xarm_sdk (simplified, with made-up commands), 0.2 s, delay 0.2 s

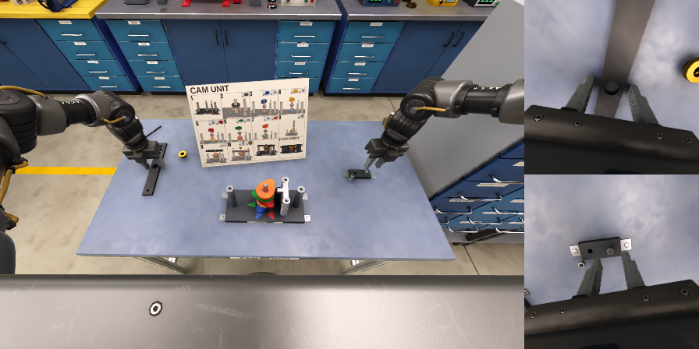R 549 -403 920, 0 0 -100, 9 -100 0, 31. L 583 428 864, 0 0 -100, 4 -100 0, 54. Base. Head 0 57. Camera 120 0 1523, 54 0 -84, 0 -100 0
right.set_servo_cartesian([549.3, -402.9, 920.4, 179.9, -0.1, 5.0])
right.set_gripper_position(243)
left.set_servo_cartesian([583.2, 427.8, 864.5, 180.0, 0.1, 2.4])
left.set_gripper_position(415)
base.move(0.0, 0.0, 0.0)
head.move(0.1, 57.3)

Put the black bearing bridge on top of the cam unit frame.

right.set_servo_cartesian([549.3, -403.0, 920.4, 179.9, -0.1, 5.0])
left.set_servo_cartesian([583.2, 427.7, 864.1, 180.0, 0.1, 2.3])
left.set_gripper_position(175)
base.move(-0.1, 0.0, 0.0)
